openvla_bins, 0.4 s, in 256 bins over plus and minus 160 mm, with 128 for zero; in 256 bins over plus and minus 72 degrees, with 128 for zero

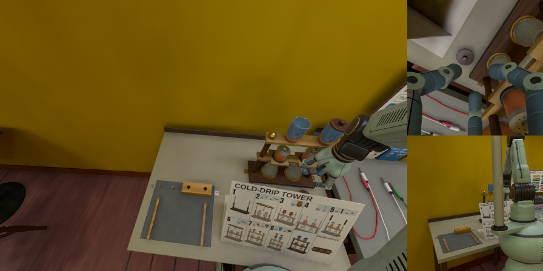R 402 147 603, -1 61 79, 10 -79 61, 38, tips 0 -27 147, 23 14 146, -23 14 146. Base. Head 6 52. Camera 1516, 0 -61 -79

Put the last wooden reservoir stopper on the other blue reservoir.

155 171 179 128 128 128 69 128 128 128 128 128 128 128 128 128 128 128 128 128 128
